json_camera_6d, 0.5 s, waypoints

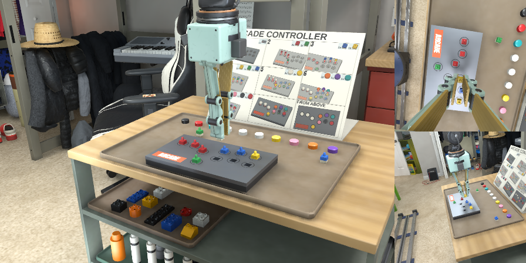R 53 -11 918, 4 92 39, 55 -34 76, 13. Camera 418, -4 -93 -36
{"arm": {"position": [0.053, -0.011, 0.918], "rotation": [-0.832, -0.180, 0.525, 0.553, -0.344, 0.759], "gripper": 0.013}}

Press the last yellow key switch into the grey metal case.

{"arm": {"position": [0.043, 0.015, 0.888], "rotation": [-0.832, -0.174, 0.526, 0.553, -0.321, 0.769], "gripper": 0.000}}
